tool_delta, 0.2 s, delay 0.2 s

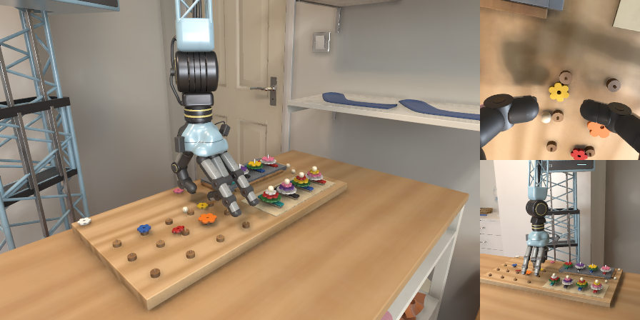R -91 318 678, -1 100 0, 79 1 -62, 41, tips 0 -34 158, 30 124 157, 0 31 160, -30 124 157. Camera 373, 0 32 95, 100 1 0

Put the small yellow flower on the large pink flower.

R501500503500500500499t500502500i500500500m500500500r500500500
